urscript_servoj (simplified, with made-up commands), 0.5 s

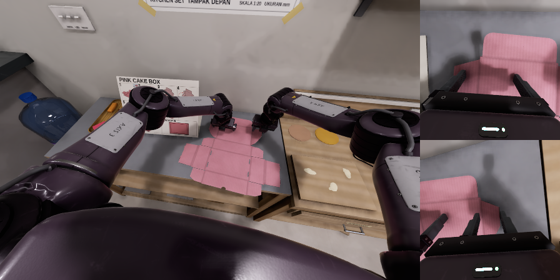R joints 87 16 -116 55 -52 3 137, 670 -139 49, 28 4 -96, -5 -100 -6, 46. L joints 81 6 -116 51 -46 -10 137, 678 55 18, 43 -2 -90, -4 -100 0, 110. Torso joints 755. Base. Head 13 54. Camera 125 14 656, 57 13 -81, 22 -98 0
right: servoj([1.5156, 0.2771, -2.0201, 0.9566, -0.9137, 0.0497, 2.3944])
right: rq_move(148)
left: servoj([1.4161, 0.0997, -2.0192, 0.8891, -0.8045, -0.1719, 2.3929])
left: rq_move(0)
set_torso([0.755])
set_base([0.000, 0.000, 0.0000])
set_head([0.2197, 0.9485])

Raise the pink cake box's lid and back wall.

right: servoj([1.5412, 0.3174, -1.9799, 0.9614, -0.9137, 0.1742, 2.3812])
right: rq_move(150)
left: servoj([1.3986, 0.0804, -2.0267, 0.8558, -0.7991, -0.1638, 2.3855])
set_base([0.000, 0.000, 0.0006])
